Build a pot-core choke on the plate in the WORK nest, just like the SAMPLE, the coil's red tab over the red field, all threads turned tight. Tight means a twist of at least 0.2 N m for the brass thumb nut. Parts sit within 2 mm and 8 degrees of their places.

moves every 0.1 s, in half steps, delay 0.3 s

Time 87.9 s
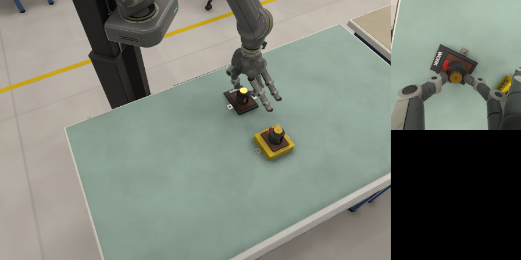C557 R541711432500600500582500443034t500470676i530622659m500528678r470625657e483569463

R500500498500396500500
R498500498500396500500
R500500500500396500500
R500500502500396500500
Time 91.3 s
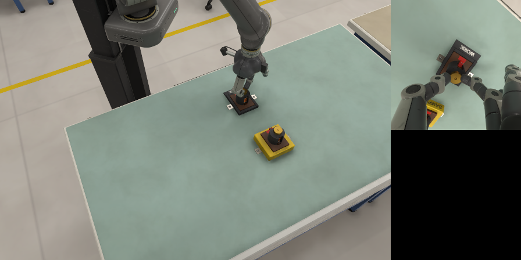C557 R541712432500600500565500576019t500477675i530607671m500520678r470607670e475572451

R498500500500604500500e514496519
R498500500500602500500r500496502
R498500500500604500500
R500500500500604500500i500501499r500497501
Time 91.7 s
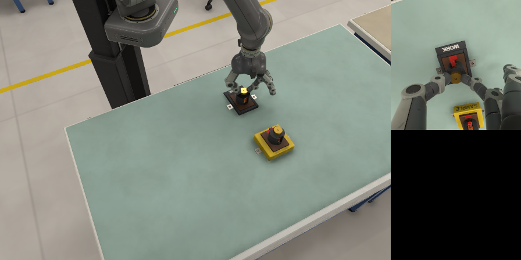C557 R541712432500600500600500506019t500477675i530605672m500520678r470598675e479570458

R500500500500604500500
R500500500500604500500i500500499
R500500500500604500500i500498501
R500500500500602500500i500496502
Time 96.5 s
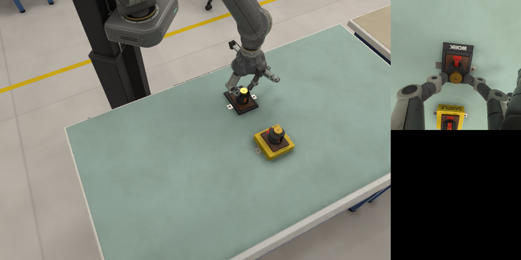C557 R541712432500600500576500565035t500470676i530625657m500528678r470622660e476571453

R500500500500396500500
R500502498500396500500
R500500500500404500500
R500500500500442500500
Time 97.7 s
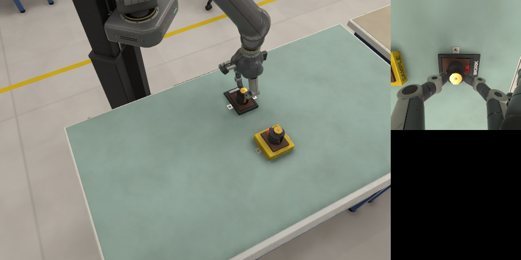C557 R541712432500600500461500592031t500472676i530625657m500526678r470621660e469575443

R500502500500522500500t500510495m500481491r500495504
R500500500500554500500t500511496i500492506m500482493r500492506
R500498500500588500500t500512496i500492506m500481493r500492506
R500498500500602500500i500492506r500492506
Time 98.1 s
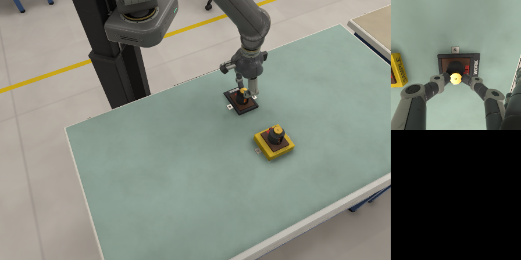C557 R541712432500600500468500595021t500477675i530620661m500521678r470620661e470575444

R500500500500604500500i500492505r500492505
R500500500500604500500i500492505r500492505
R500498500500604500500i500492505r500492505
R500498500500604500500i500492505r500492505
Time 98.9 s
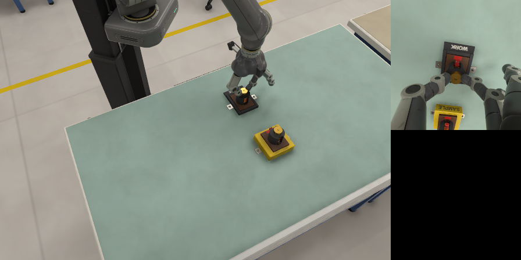C557 R541712432500600500594500535020t500477675i530601674m500520678r470600674e478570456

R500500500500604500500
R500500500500604500500
R500500500500604500500i500498501
R500498500500604500500
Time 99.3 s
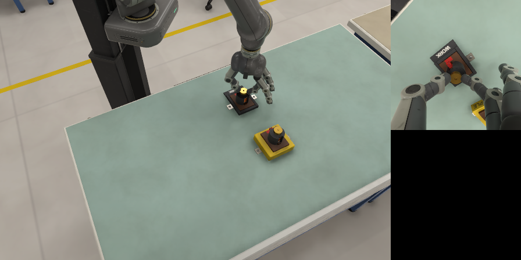C557 R541712432500600500594500466020t500477675i530598675m500520678r470595676e481570459

R498500500500602500500
R498500500500602500500
R498498500500604500500
R500500500500604500500e513500520
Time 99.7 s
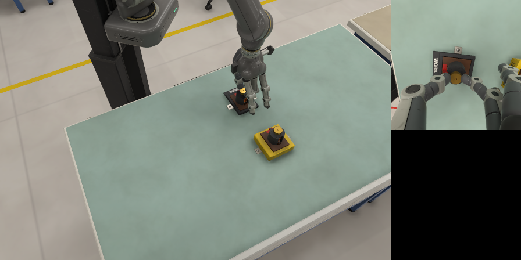C557 R541712432500600500532500405020t500477675i530596676m500520678r470594676e486569467

R500500500500602500500
R500500500500604500500
R500500500500604500500
R500500500500602502500
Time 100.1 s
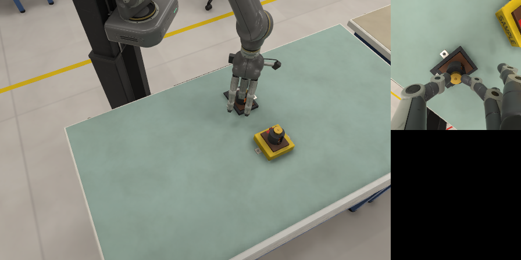C557 R541712432500600500463500407020t500477675i530596676m500520678r470594676e488569470

R500500500498604502500
R500500500498604500500
R500500502500604500500
R500500500500604500500e517504523
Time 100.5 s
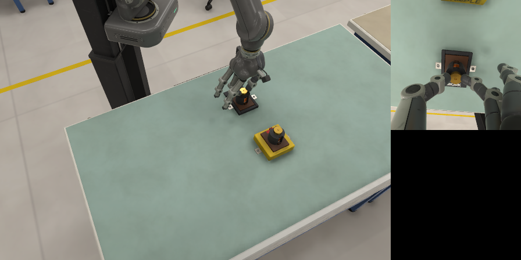C557 R541712432500600500404500471020t500477675i530596676m500520678r470594676e494569478

R500500500498596500500
R500498500498558500500
R500500500500520500500
hold
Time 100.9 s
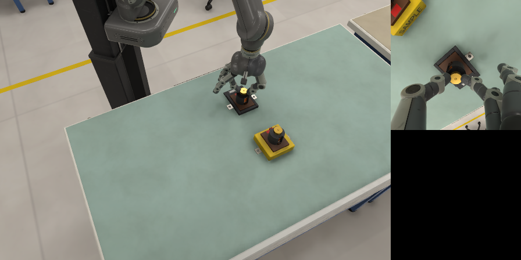C557 R541712432500600500408500540020t500477675i530596676m500520678r470594676e497570482

hold
R500498500500496500500t500509497i500499500m500486495
R500498500500494500500t500503499m500495499
R500500500500494500500t500499500i500501500m500501500
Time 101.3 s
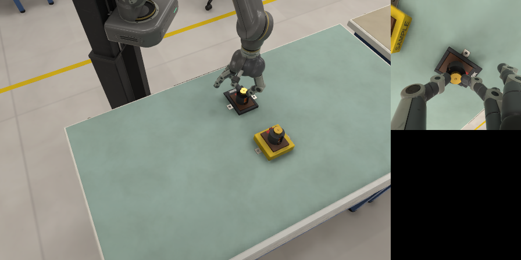C557 R541712432500600500417500555020t500477675i530596676m500520678r470594676e498571484

R500500500500486500500t500498500i500501500m500502500
R500500500500450500500t500497500m500503500
R500500500500412500500t500496500m500504500
R498500500500398500500t500495500i500514492m500505500r500514493
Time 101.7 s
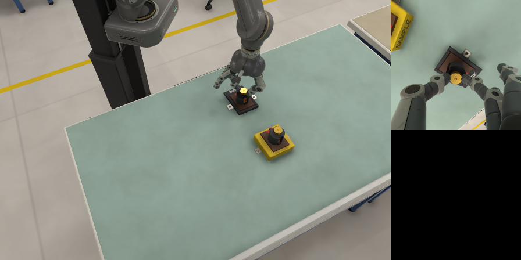C557 R541712432500600500414500551023t500476676i530596676m500522678r470594676e498571484

R498498500500396500500i500521487r500517491
R500500500500396500500t500498500i500520487m500502500r500521488
R500500500500396500500i500514489r500515490
R500500500502396500500i500510492r500512491
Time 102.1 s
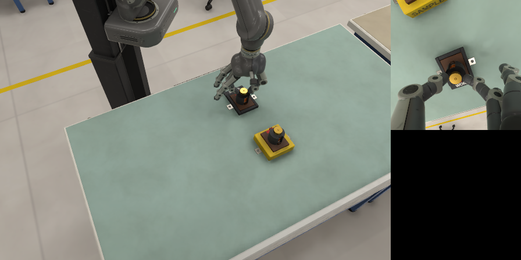C557 R541712432500600500402500479033t500471676i530607670m500527678r470604671e494569478

R500500500502396500500r500509493e477498468
R500498500500396500500i500504497
R500498500500396500500
R500500502500396500500i500501499
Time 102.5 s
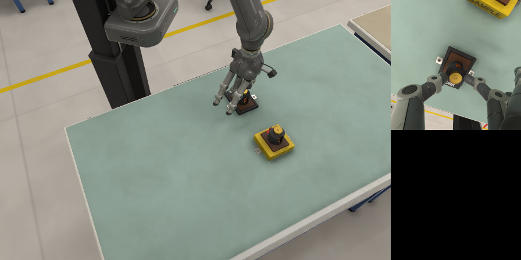C557 R541712432500600500440500420034t500470676i530622659m500528678r470620661e491569474

R500502500500396500500
R500500498502396500500
R500500500502396502500
R500500500500396500500e481504469
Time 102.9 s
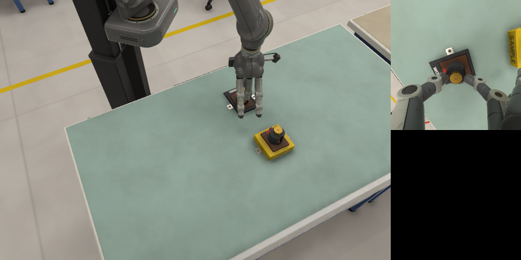C557 R541712432500600499516499401034t500470676i530624657m500528678r470625657e487569469

R500500500500396500500
R498500498500398500500
R500500500500396500500
R500500502500396500500
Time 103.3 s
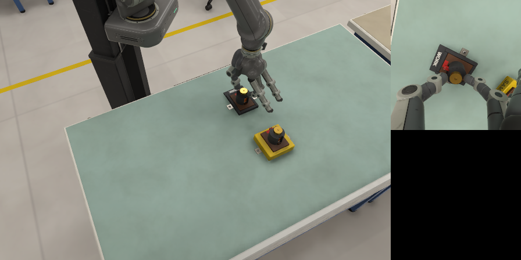C557 R541712432500600500582500443034t500470676i530625657m500528678r470625657e483569463

R500500500500396500500
R500500498500396500500
R500500500500396502500
R500500500500396502500
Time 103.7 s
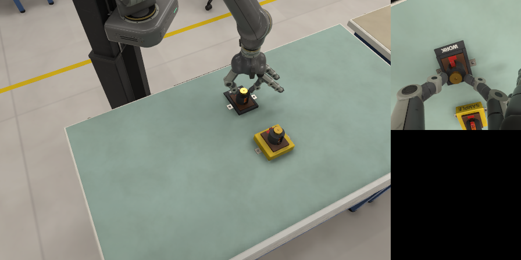C557 R541712432500600500595500530034t500470676i530625657m500528678r470624657e478570456

R500500500500398500500e479512468
R500500500502398500500
R500500500502396500500
R500500500500396500500
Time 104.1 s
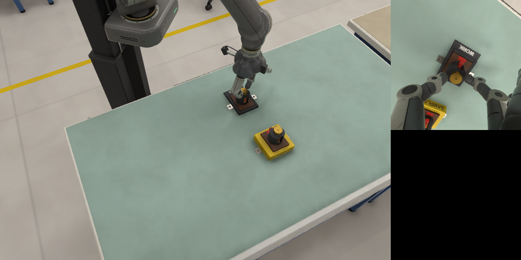C557 R541712432500600500553501585034t500470676i530625657m500528678r470624657e475572452

R500500500500404500500
R500500500500442500500
R500500500500480500500
hold
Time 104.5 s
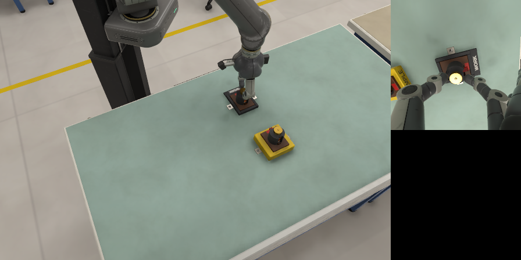C557 R541712432500600500476500597034t500470676i530625657m500528678r470624657e471575445

hold
Rt500504500m500495500
R500500500500502500500t500512500m500488500
hold
R500500500500502500500t500505499i500498502m500491497r500499501
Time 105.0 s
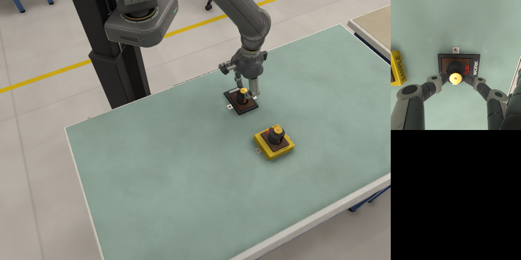C557 R541712432500600500460500592034t500470676i530625657m500528678r470624657e469576443

R500502500500504500500t500511495i500493506m500480491r500496503
R500502500500506500500t500519491m500469484r500492506
R500500500500518500500t500520491i500492506m500468484r500492506
R500500500500534500500t500522491i500492506m500467484r500492506
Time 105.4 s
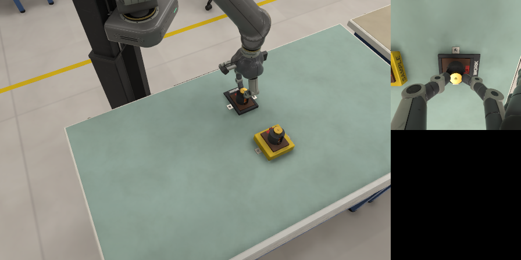C557 R541712432500600500461500592023t500476677i530625657m500522679r470624657e470575443

R500500500500562500500i500492506r500492506
R502498500500590500500i500492505m500468485r500492505
R502498500500600500500i500492505r500492505
R500500500498600500500i500492505r500492505
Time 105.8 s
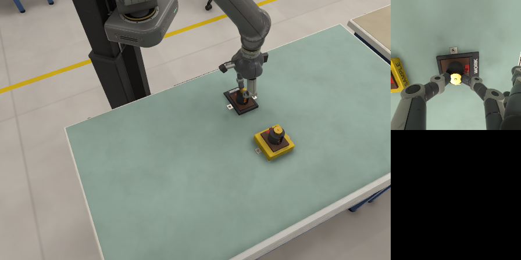C557 R541712432500600500481500598019t500478675i530614665m500520677r470614665e471575445

R500498500498602500500i500492505r500492505
R500498500500602500500t500520492i500492505r500492505
R500500500500600500500e513494520
R500500500500602500500
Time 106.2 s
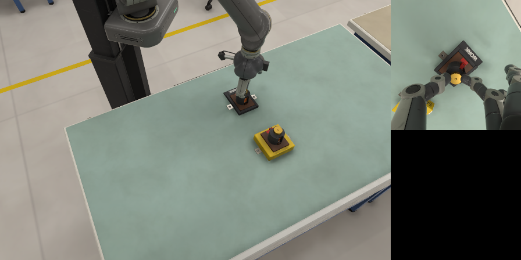C557 R541712432500600500554500584019t500478675i530605671m500520677r470605671e476572452

R498498500500602500500
R498498500500600500500
R500500500500602500500
R500500500500602500500
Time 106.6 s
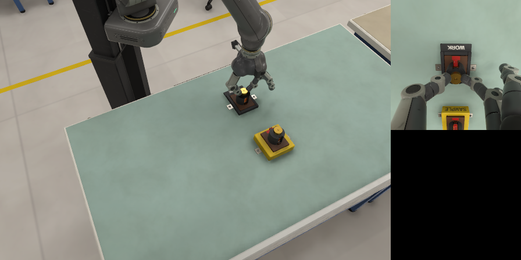C557 R541712432500600500595500530019t500478675i530598675m500520677r470598675e478571455

R500498500500600500500
R498498500500600500500
R498500500500602500500
R500500500500602502500
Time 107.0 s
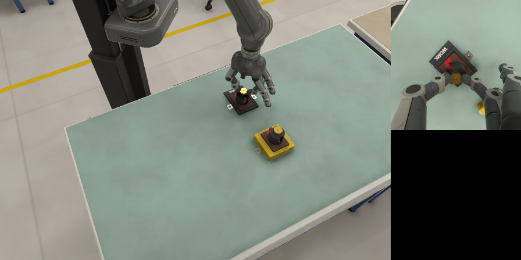C557 R541712432500600500584500446019t500478675i530598676m500520677r470598676e483569462

R500498500500602502500e514498519
R500500500498600500500
R498500500498600500500
R498500500500602500500
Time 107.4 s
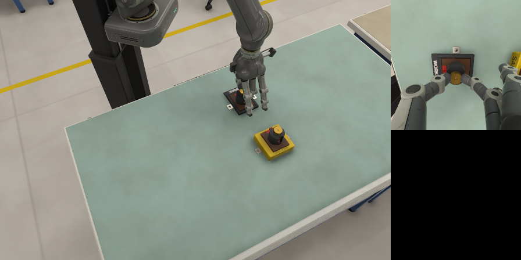C557 R541712432500600501530500405019t500478675i530598676m500520677r470598676e486569466

R500500500500602500500
R500500500500602500500
R500500500500602500500
R500500500500600500500
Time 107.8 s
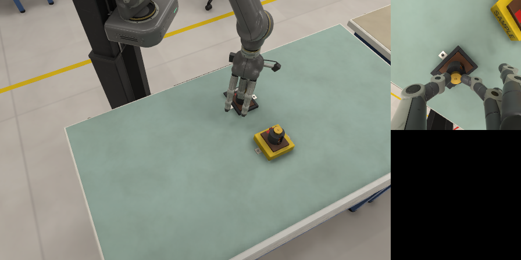C557 R541712432500600500454500411019t500478675i530598676m500520677r470598676e489569471

R500500500500600500500e515504523
R500500500498600500500
R500500500498590500500
R500500500500576500500
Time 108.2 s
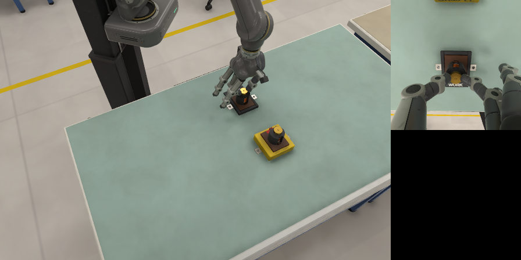C557 R541712432500600500405500469018t500478675i530598676m500520677r470598676e494569477

R500500500500560500500
R500502500500546500500
R500502500500526500500
hold
